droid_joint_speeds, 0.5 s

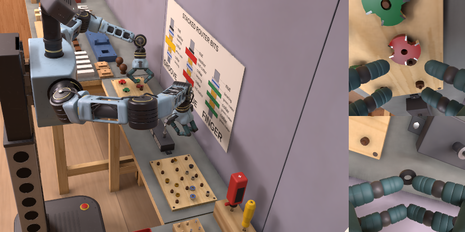R joints 108 43 -116 99 96 -67 -61, 526 -178 88, 16 7 -98, -40 91 0, 8, tips 19 -11 109, 19 13 110, -19 6 108, -19 -7 108. L joints 100 67 -115 91 -63 70 0, 472 314 42, -5 -38 -92, 97 -24 4, 35, tips 19 26 110, 19 -25 110, -19 -25 109, -19 25 109. Torso joints 651. Base. Camera 6 -1347 1044, 31 76 -57, 94 -32 9

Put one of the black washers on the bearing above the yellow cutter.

[0.02, -0.69, 0.16, -0.16, 0.11, -0.07, 0.56, 1.00, 0.000, 0.003, -0.002, 0.000, -0.006, -0.007, 0.000, -0.003, -0.003, 0.000, 0.004, -0.003, 0.00, 0.00, 0.00, 0.00, 0.00, 0.00, 0.00, 0.69, 0.000, 0.000, 0.000, 0.000, 0.000, 0.000, 0.000, 0.000, 0.000, 0.000, 0.000, 0.000, 0.000, 0.000, 0.000, 0.000]
